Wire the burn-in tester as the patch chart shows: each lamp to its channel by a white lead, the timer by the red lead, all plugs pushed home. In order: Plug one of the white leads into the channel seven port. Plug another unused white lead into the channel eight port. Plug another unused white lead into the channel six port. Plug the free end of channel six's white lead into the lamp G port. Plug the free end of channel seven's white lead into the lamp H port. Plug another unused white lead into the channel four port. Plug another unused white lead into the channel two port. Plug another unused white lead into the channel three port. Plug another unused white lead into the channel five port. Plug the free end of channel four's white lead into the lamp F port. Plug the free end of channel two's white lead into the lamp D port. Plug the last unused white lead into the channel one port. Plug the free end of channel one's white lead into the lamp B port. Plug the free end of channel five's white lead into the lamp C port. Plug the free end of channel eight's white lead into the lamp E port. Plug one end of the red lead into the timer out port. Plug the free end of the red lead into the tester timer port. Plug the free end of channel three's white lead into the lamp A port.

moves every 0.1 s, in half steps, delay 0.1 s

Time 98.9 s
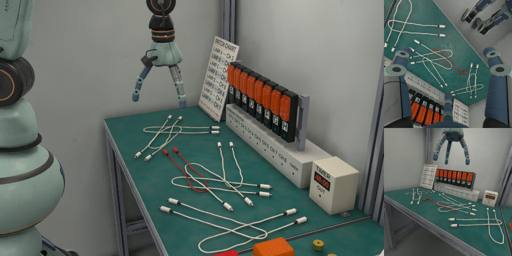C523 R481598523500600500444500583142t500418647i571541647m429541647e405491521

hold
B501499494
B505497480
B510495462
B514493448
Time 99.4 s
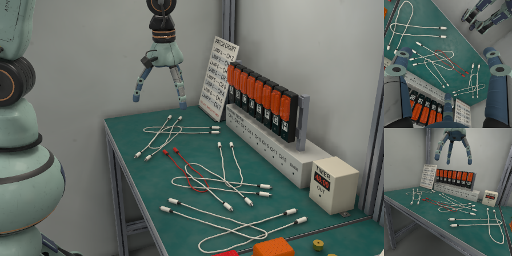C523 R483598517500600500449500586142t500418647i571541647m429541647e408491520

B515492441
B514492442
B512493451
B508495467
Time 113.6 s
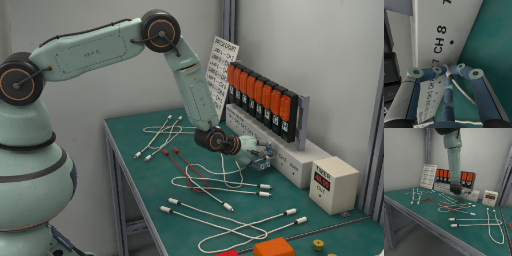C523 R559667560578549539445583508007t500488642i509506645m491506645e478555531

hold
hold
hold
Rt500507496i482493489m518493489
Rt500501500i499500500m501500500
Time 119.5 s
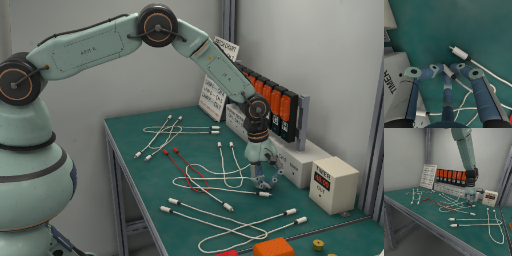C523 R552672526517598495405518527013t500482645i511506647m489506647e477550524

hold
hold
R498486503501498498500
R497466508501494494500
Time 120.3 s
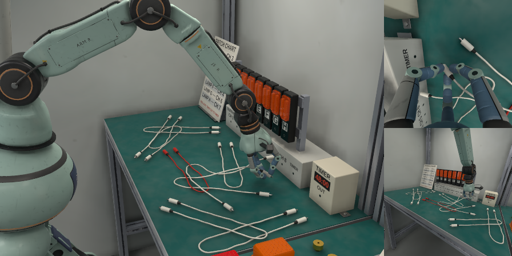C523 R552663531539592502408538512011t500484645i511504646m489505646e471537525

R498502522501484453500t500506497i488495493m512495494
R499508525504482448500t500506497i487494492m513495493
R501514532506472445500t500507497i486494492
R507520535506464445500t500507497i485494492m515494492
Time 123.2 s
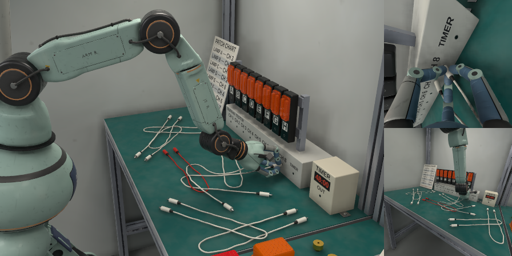C523 R563667546579552533446584495006t500489642i509506646m490507645e478554524

R519500507
Rt500515491i471483476m529482476
hold
hold
R505500503
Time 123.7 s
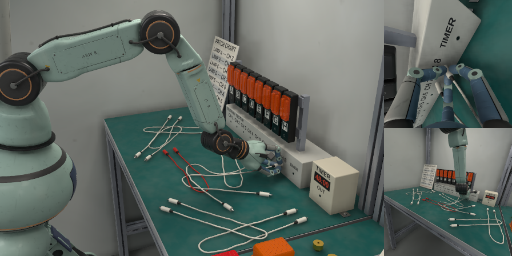C523 R564667547579552533446584495006t500489642i509505645m490506645e478555524

R498500499
R496502500
R494500499
Rt500517490m529485477
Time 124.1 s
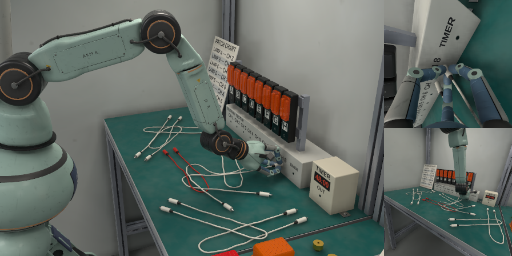C523 R564667547579552533447585495007t500488643i509504645m490505645e478554524

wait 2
Rt500510495i484492490m516492490
Rt500500499i499500500m500499500
Rt500498500i502501500m498501500
Rt500496500i503502500m497502500
Ri503502499m497502499
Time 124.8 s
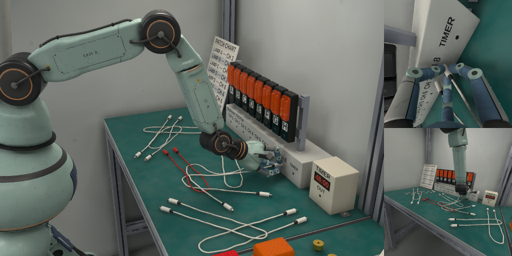C523 R563667546579552533447585495011t500485644i511504646m488505646e478554524

hold
Rt500498501i506504500m496503500
Rt500498502i505504501m496504501
R486496496501500503500t500497502i505504501
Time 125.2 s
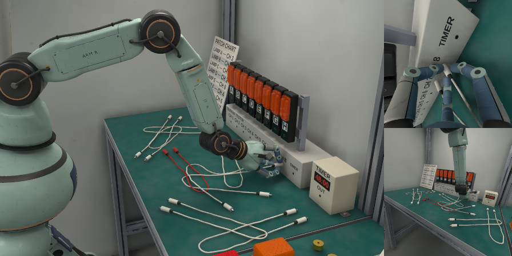C523 R563667546579552533447584495019t500482644i515507646m484508645e478554524

R462488488500502507500m498502501
R444470488508514517500t500498501
R431452497522536533500
R433446513537556542500i500501500m499501500
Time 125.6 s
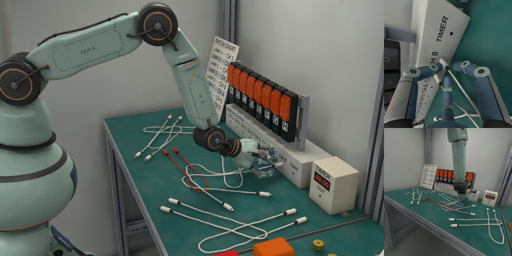C523 R554663544576558529439579504026t500479646i519510646m482510646e473541525

R447450528548566544500
R463458540554572546500t500502499i497499499m503498499
R471464550556574547500t500507497i491495496m510494496
R475470555550574548500t500503499i496498498m504498498
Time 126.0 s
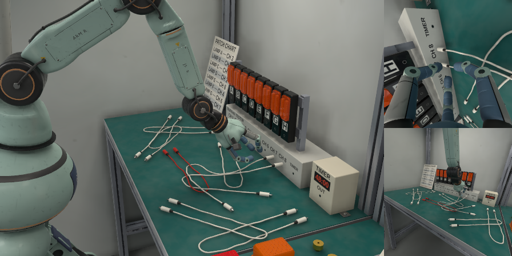C523 R543653550566573518434545560025t500480646i518510646m482510646e464527533

R481474557545572549500t500508497i490494495m510495495
R485478561541570552500t500499501i500500501m500500501
R490484562535568550500t500503499i495497498m505497498
R491490563528570546500t500494503i507504504m492504504
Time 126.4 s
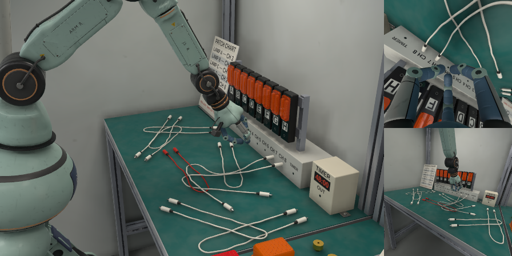C523 R539649560548587514463505593009t500486644i510506643m490506643e460523537

R493494568525574544500m493504503
R492500573527578540500
R493508576523580538500
R494520577522580537500
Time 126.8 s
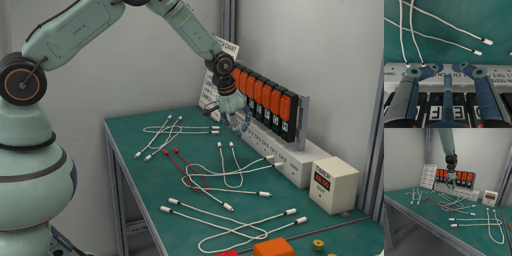C523 R536648577522597513528481594023t500480647i516509646m483510646e462530545

R496532575519580538500
R496544566514572535500
R498552548510558530500
R499548528507538519500
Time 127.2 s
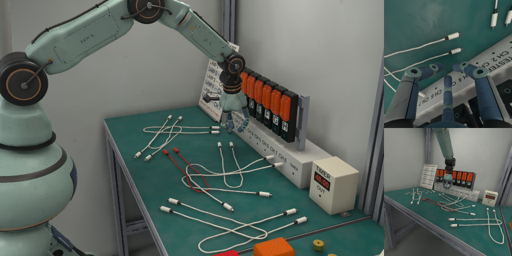C523 R534656592504599516578487562024t500480647i517510646m483510646e468546551

R500532512502516508500
R501516503501504503500
R500508500
hold
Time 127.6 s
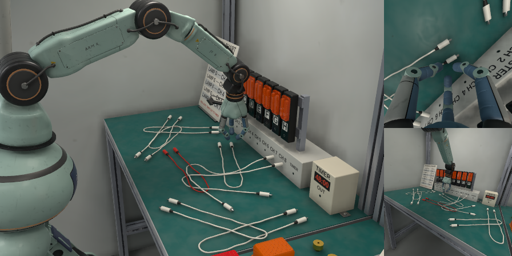C523 R534662595499599517585492551024t500480647i517510646m483510646e470551552

hold
hold
R499516513
R498532522501502498500
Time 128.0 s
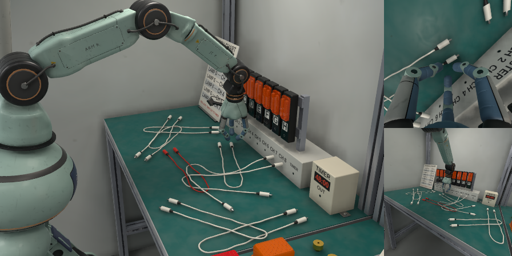C523 R534663596499598518585491552024t500480647i517510646m483510646e470552553

R498534518
R501520506
R500508500
R500502500
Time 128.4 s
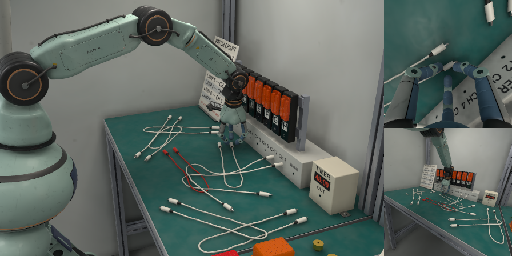C523 R534668598500598518586491551024t500480647i517510646m483510646e470556554

hold
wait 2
R500506500
R498512499499500502500
R498514499
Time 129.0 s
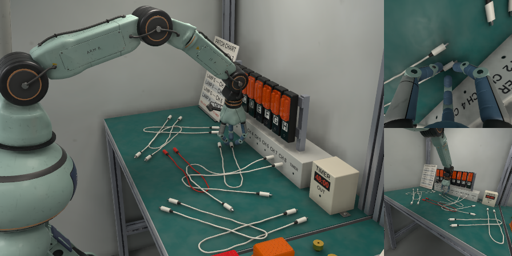C523 R534669598500598518586491551024t500480647i517510646m483510646e470557554

R499514502
R500510504
R499510506
R500510507
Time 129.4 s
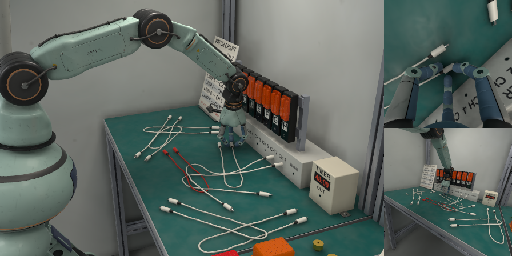C523 R534671598500598518586491551023t500480647i515510645m483510646e471558555

R499512509i504501502
Ri505502503
Rt500505500i501500503m504498500
Ri502501501
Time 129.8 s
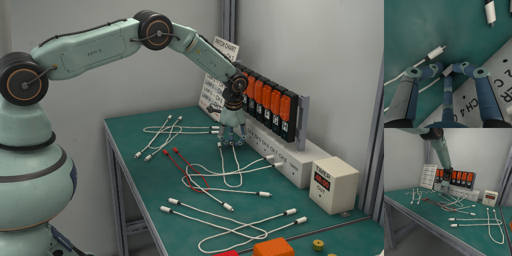C523 R534672600500598518586491551024t500480647i517510646m483510646e471559555

Rt500505500m504498500
Rt500505500i502501500m504497500
Rt500505500m504497500
Rt500505500m504497500
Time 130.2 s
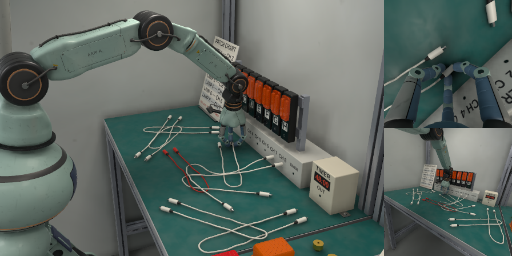C523 R534672600500598518586491551017t500486647i518510646m487508647e471559555

Rt500505497i494497498m507496496
Rt500505496i493496497m507496495
Rt500506496i492495497m508495495
Ri492495497m508495495
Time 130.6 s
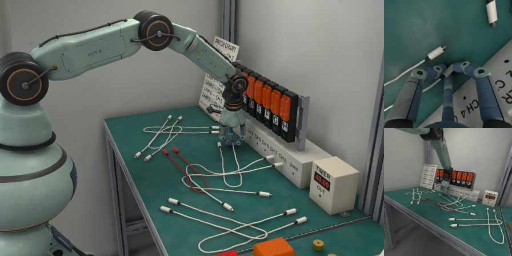C523 R534672600500598518586491551014t500487646i517510645m489507646e471559555

Rt500508497i491495497m509494495
Rt500508496i490495496m511494494
Rt500509495i489494495m512493493
R499502497t500510495i488493495
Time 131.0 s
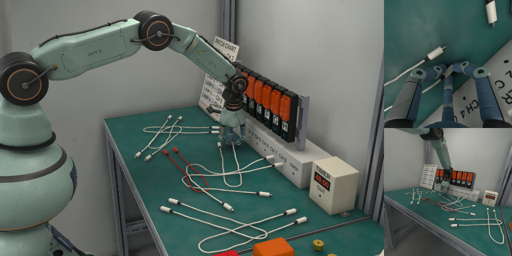C523 R534672600500598518586491551013t500488646i517509645m489507646e471559555

R499484494498502499500t500510495i487493494m513492492
R499464487498508496500t500511494i486492493m514491491
R503452473499526487500t500511494i486493493m515490490
R502458459499544478500t500512493i485492492m516489489
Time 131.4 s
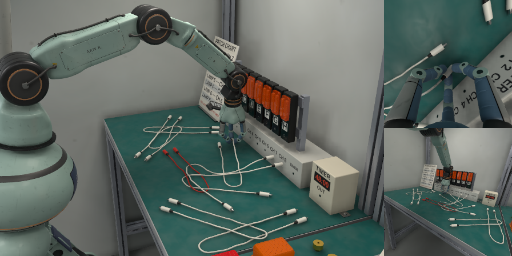C523 R534667598503599517588489546012t500489646i515508645m489507646e470555555

R503470450505554473500t500513493i484492491m517489489
R505484447512558470500i483491490m518488488
R505494451520552468500t500514492m518488487
R505502458527542465500i481490489m519487487
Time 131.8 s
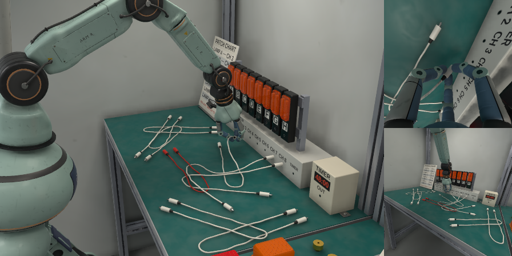C523 R536661586534592518594465503011t500489645i515508645m490507645e464536549

R507506459533538462500t500515492i480490488m520486486
R509510456540540462500t500516491i479489487m521486485
R517516447549548462500t500517490i479489486m522485484
R523524444558552463500i478488485m522485483
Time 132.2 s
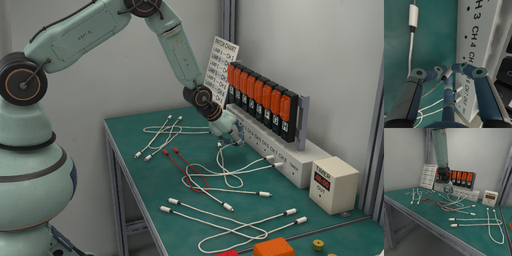C523 R539662577564572527576448461010t500490645i515508645m490507645e466537545

R530528453556544467500t500518489i477488484m523484482
R531528470547532473500i476488484m524484482
R527520486529518483500t500519488i475487482m525484481
R518512497513508491500t500520488i474487481m525483480
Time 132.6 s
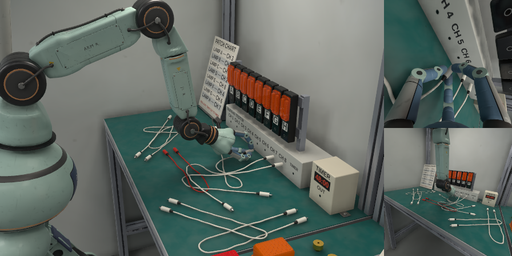C523 R545667570581550530554455429010t500490645i514508645m490507645e472548544

R509504501t500518489i476488483m523484482
Rt500514492i480490487m519486486
hold
hold
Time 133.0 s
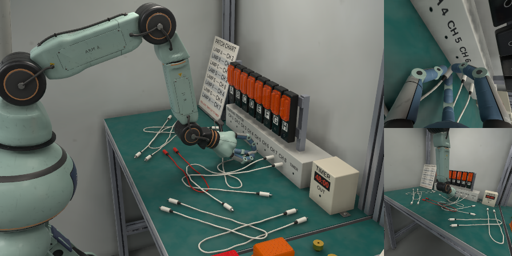C523 R546667570583548529551456427010t500490645i514508645m490507645e473552544

R510502504496500510500
R519502507493502522500
R524496510490502527500t500516491i478489485m521485485
R522494509491502525500t500518490i475488483m523484482
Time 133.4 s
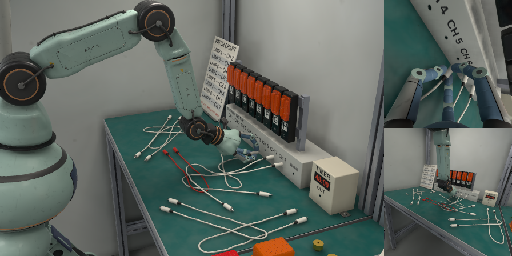C523 R550668571577559526556459428010t500490645i514508645m490507645e472549544

R517496506495500516500t500520488i473486480m526482479
R511498505t500521486i471485478m527482477
R510498504t500516491i477489484m521485484
R508500503501500498500t500514493i479490487m519486487
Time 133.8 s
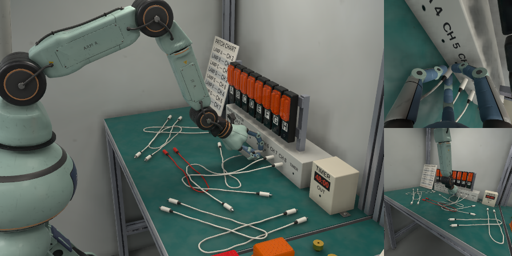C523 R552667572572564525559461429010t500490645i514508645m490507645e472548544

R506502501503500492500
R504504500504500486500t500514492i480491487
R503504502506500483500
R503502502506500483500
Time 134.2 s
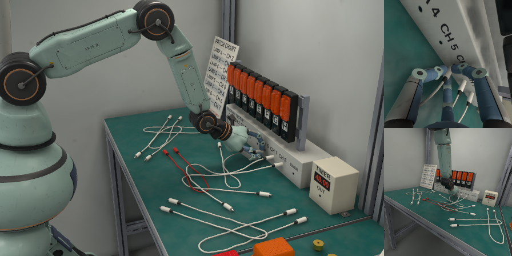C523 R554668572578557527555459428008t500490645i512509644m490504645e473551544

R508500503i483489488m520490487
R512500503502500497500t500516491i481487486m523489485
R516498505t500519489i479485484m526488482
R516500505t500520487i477484481m528490479
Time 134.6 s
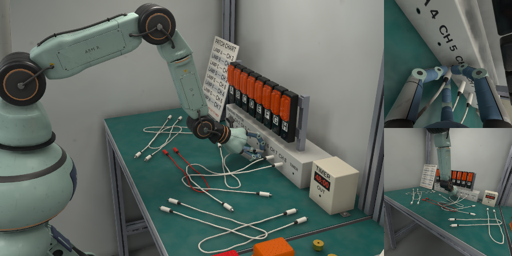C523 R554668573580553528553458427006t500491645i511508643m490501644e473553544

R520500506i477484482m528491480
R520502506i478483482m527494481
Ri481480483m526499485
Ri485477485m525495483
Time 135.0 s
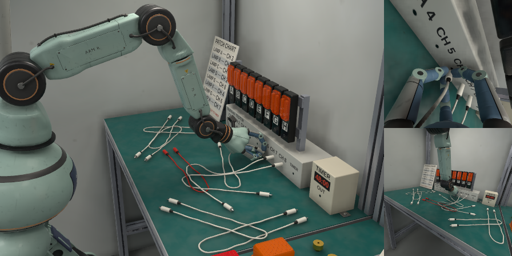C523 R556668573580553528553458427004t500493644i505512641m491495641e474553544

hold
R511502502t500519487i486477484m526496482
Ri487477485
R506502501
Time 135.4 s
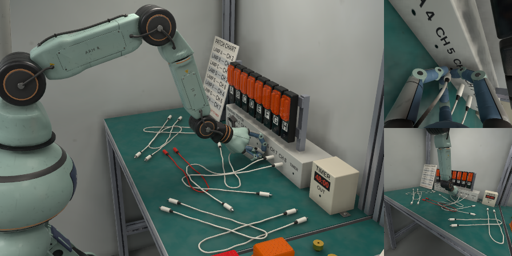C523 R556668573580553528553458427005t500492644i504511640m490493641e474554544

R501502498500500500500
R495502497
R492500497i487478485
R494500499
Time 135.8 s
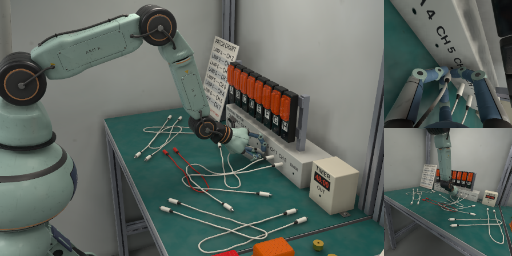C523 R556668573580553528553457427005t500492644i504511641m490493641e474553544

hold
hold
R490500496
R479500492
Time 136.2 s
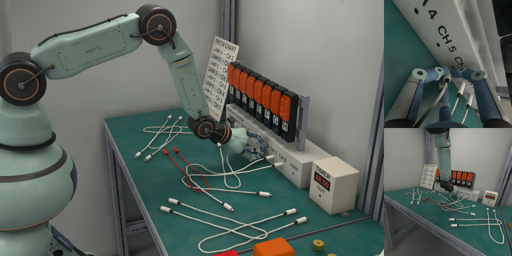C523 R555668573580553528553458427005t500492644i504511641m490493641e474553544

R475500491
R475500491
R478500493
R484500495
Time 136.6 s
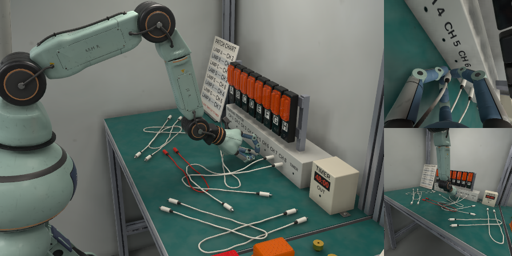C523 R549668571580553528553458427005t500492644i504511641m490493641e473551544

R492502497
R497500498
hold
hold
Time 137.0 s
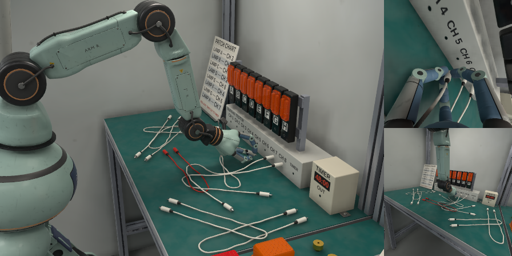C523 R548668570580553528553458427005t500492644i504511641m490493641e473551544

hold
R505498503504494490500
R511496505507488481500
R511498505508484479500
R512498503509484478500
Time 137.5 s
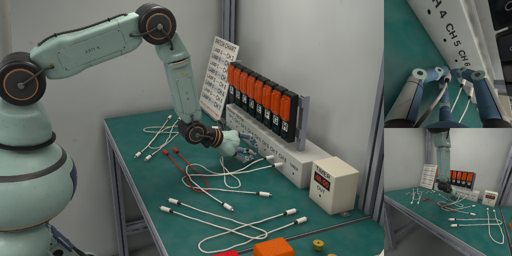C523 R549667571582547532553456428005t500492644i504511641m490493641e474553543

R512500503509484478500
R512502503509486478500
R514502504509484478500
R515504502508484479500
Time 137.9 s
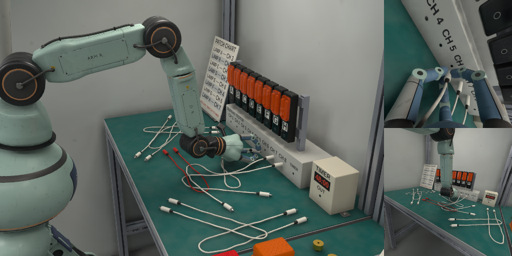C523 R552666573584528546554451431005t500492644i504511641m490493641e478565538

R513502501506490487500
R511500502
R508500503
R508502503
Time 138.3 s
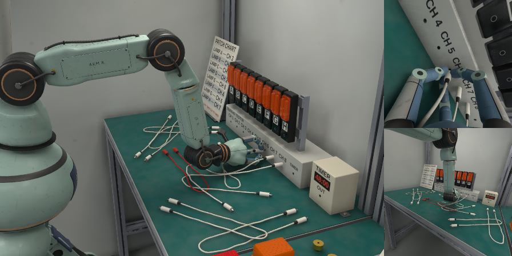C523 R555666573583520552554450433005t500492644i504511641m490493641e479569536

R508502503
R508502503
R508504503
hold
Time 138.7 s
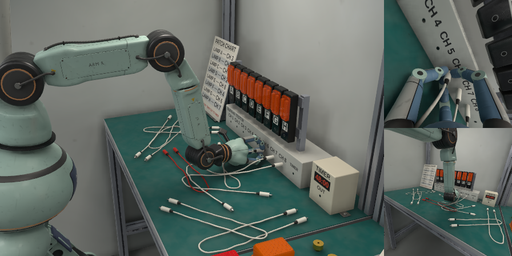C523 R555667574583520552554450433005t500492644i504511640m490493641e479570536

hold
R506504501500500504500
R508504503499500506500
R510504504i487478486
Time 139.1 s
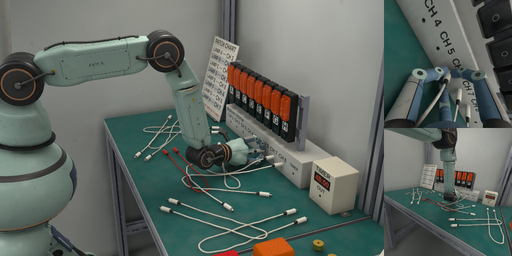C523 R555667574583521552555450433005t500492644i504510640m490493641e479569536

R511504505
R514506504
R514506504
hold
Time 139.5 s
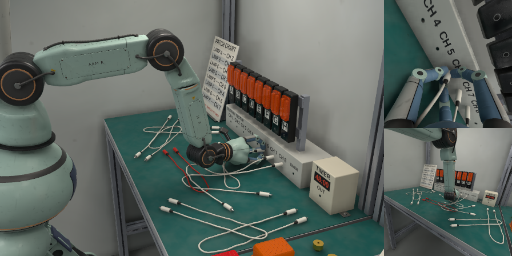C523 R556667574583522552555450433005t500492644i504510640m490493641e479569536

Rt500520487i488478487
R512504503i489478488
Ri489477488m528497482
hold
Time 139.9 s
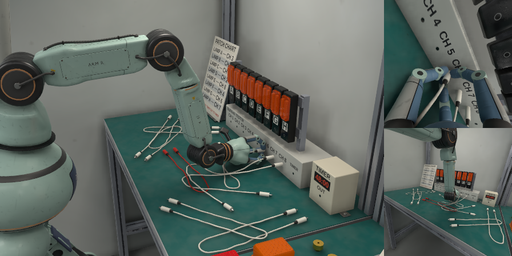C523 R556667574583522552555450433005t500492644i504510640m490493641e479569536

Rt500520486i490477489m528498482
Rt500516490i490484491m521495486
Rt500506497i497494498m508499496
R511504505t500499500i500501500m499501500
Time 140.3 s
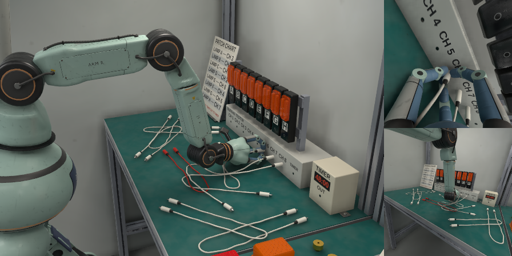C523 R556667574583522552555450433005t500492644i505510640m490493641e479569536

Rt500497500i503501501m498502501
Rt500496499i504502501m497503500
hold
Rt500498500i504502503m499503500
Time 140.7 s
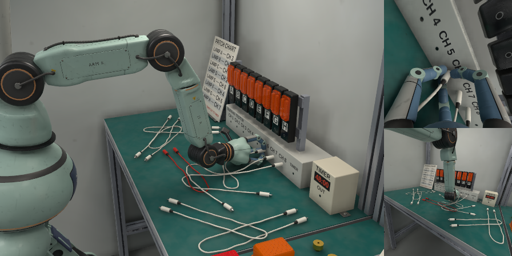C523 R557667574583522552555450433010t500488644i505510638m486494642e479569536

Ri505503503
R503502502499500502500i505503504m500502500
R499502497496500510500i506504505
R494500494494500517500i506504505
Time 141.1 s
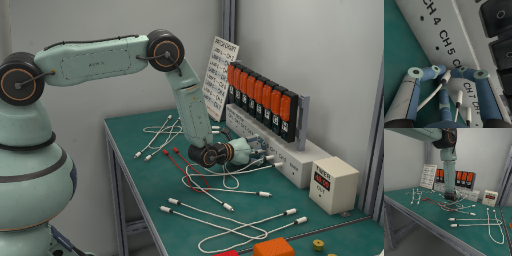C523 R557667574582524552556451433012t500486644i507511638m485496642e479569536

R490498489493500519500i506503504m500499500
R489498488493500519500i504503503m500499500
R493500493496500514500i499500500
Ri494497498
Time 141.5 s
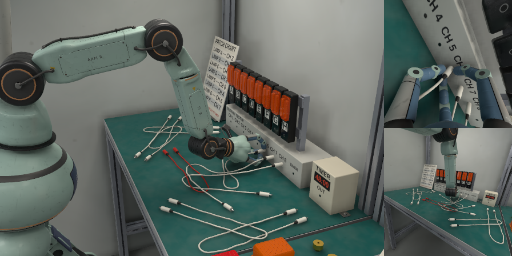C523 R555668572578537550562456435016t500486645i512514643m485496642e478561535

Ri493496497
Rt500501502i506496504m503511505
Rt500496502i511499505
R500500500
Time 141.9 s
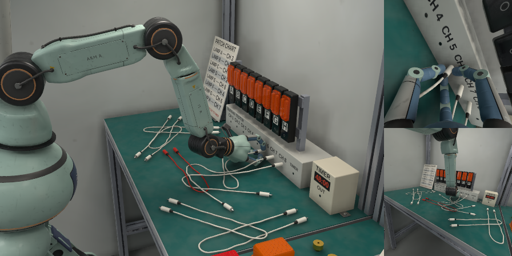C523 R555668572578538550563456435015t500485646i514511645m487504646e478561535

Rm505501501
hold
Rm505498500
Rm505497499
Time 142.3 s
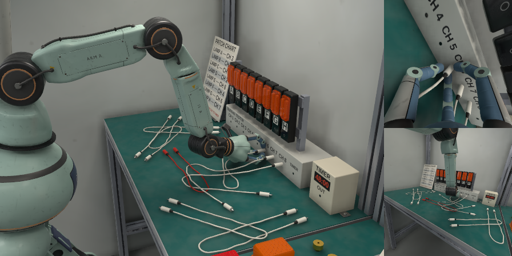C523 R555668572578538550563456435017t500482647i518511646m491505647e478561535

Rt500505498i494497498m507496496
Rt500515493i482490490m518490487
Rt500523487i471484481m527485476
Rt500522486i472484479m529484473
